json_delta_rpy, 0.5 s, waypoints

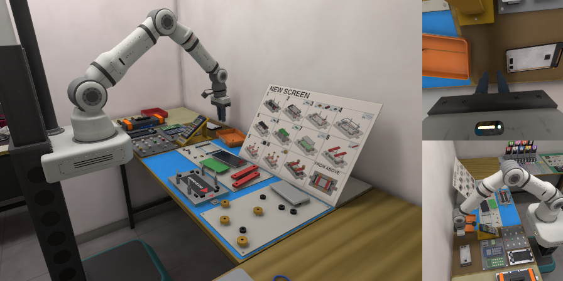R 685 55 889, 8 0 -100, -1 100 0, 18. Base. Camera -90 -1068 1305, 49 79 -37, 84 -54 -3

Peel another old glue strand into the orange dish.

{"arm": {"position": {"x": 16.2, "y": 46.9, "z": -14.1}, "rotation": {"roll": -0.3, "pitch": -1.4, "yaw": 3.3}}, "base": {"forward": 0.1, "left": 0.0, "turn_left": 0.0}}
